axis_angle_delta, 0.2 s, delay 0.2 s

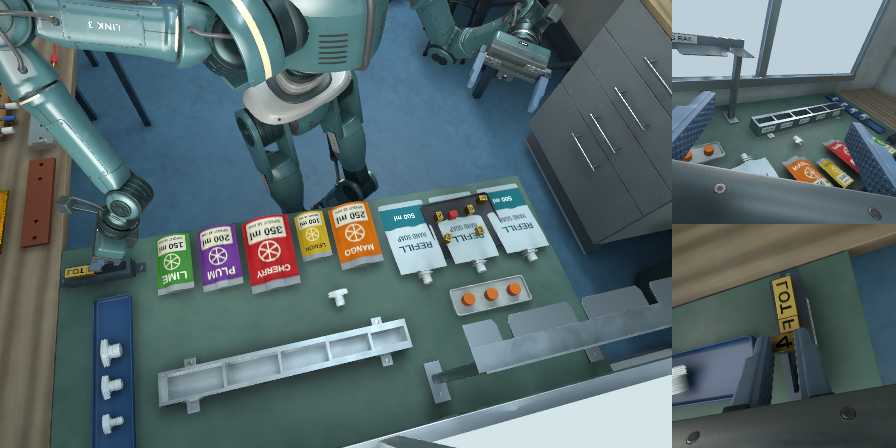R 80 -628 82, -14 -60 -78, -88 44 -18, 19. L 389 138 342, 42 -90 -7, -90 -43 2, 110. Base. Camera 572 -488 879, -28 33 -90, 65 76 8

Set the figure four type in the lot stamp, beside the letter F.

right position: -0.4 -0.2 -1.0; rotation: 0.07 -0.10 -0.99 0.6; gripper: 0.0
left position: 0.0 0.0 0.0
base: 0.0 0.0 0.0
